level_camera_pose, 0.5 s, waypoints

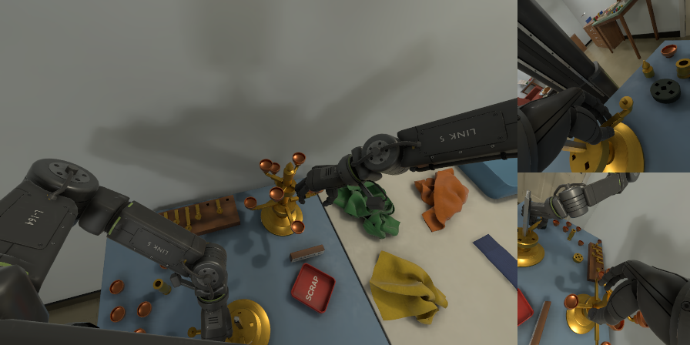R 133 505 295, 0 100 0, -97 0 23, 40, tips 13 13 104, 20 66 106, 5 66 105, -9 34 56, -18 33 50. L -106 680 45, -3 100 0, -11 0 99, 9, tips 12 -28 105, 20 -49 105, 5 -49 105, -9 -36 47, -18 -36 43. Base. Head 5 53. Camera 793, 0 80 60, 100 0 0
R533626324500600500403500523040t500500500i500500500m500500500r500500500l500500500 L473670261497600500489500599009t500500500i500500500m500500500r500500500l500500500 B500500500 E500500

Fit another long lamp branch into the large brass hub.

R533626324500600499403500523040t500501500 L473670261497600500489500599018t500503500i500495500m500496500r500501500 E499500
